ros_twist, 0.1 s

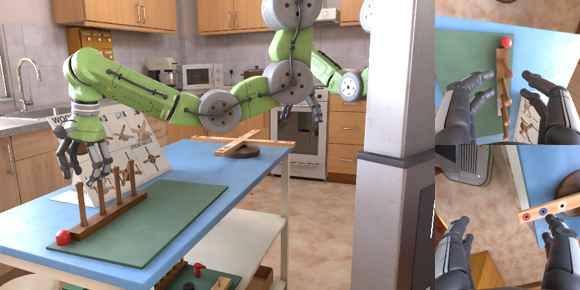R 454 -263 979, 1 3 -100, 97 23 2, 126, tips 18 -74 147, 18 74 147, -18 74 147, -18 -74 147. L 347 617 954, 14 9 -99, 83 53 17, 48, tips 19 32 147, 18 -32 146, -18 -32 147, -18 32 146. Base. Camera -521 837 1209, 80 -56 -22, -58 -81 -3

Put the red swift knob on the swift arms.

right_twist: {linear: {x: 0.000, y: 0.000, z: 0.000}, angular: {x: 0.00, y: 0.00, z: 0.00}}
right_gripper: {position: 0.126}
right_thumb: {thumb_x: 0.000, thumb_y: 0.000, thumb_z: 0.000}
right_index: {index_x: 0.000, index_y: 0.000, index_z: 0.000}
right_middle: {middle_x: 0.000, middle_y: 0.000, middle_z: 0.000}
right_ring: {ring_x: 0.000, ring_y: 0.000, ring_z: 0.000}
left_twist: {linear: {x: -0.074, y: 0.184, z: -0.115}, angular: {x: -0.35, y: 0.20, z: 0.08}}
left_gripper: {position: 0.048}
left_thumb: {thumb_x: 0.000, thumb_y: 0.000, thumb_z: 0.000}
left_index: {index_x: 0.000, index_y: 0.000, index_z: 0.000}
left_middle: {middle_x: 0.000, middle_y: 0.000, middle_z: 0.000}
left_ring: {ring_x: 0.000, ring_y: 0.000, ring_z: 0.000}
cmd_vel: {linear: {x: 0.000, y: 0.000}, angular: {z: 0.00}}
